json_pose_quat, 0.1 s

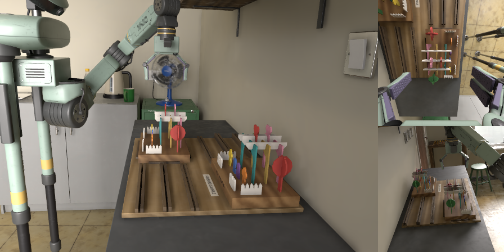R 565 15 270, 0 -1 -100, -100 2 0, 120. Base. Camera 501 -1075 386, 13 96 -25, 99 -13 3
{"arm": {"position": [0.565, 0.015, 0.270], "rotation": [0.002, 0.702, -0.713, 0.003], "gripper": 0.120}, "base": [0.000, 0.000, 0.000]}

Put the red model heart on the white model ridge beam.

{"done": true}
